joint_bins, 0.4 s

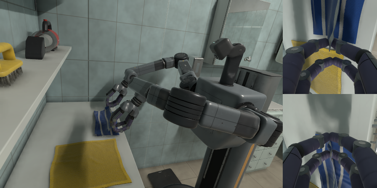R joints 47 119 -62 116 -80 37 5, 528 -525 929, 58 -3 -82, -82 4 -58, 0, tips 22 -6 176, 22 6 177, -22 8 178, -22 -8 177. L joints 105 1 -100 95 -111 81 -85, 534 -208 929, 58 -3 -82, -82 3 -58, 0, tips 22 7 177, 22 -11 177, -22 1 173, -22 14 173. Torso joints 554. Camera 690 588 1445, -32 -88 -35, -95 30 11

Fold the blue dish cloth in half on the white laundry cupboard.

126 134 114 135 125 111 127 0 128 128 128 128 128 128 128 128 128 128 128 128 124 124 122 135 121 127 141 0 128 128 128 128 128 128 128 128 128 128 128 128 128
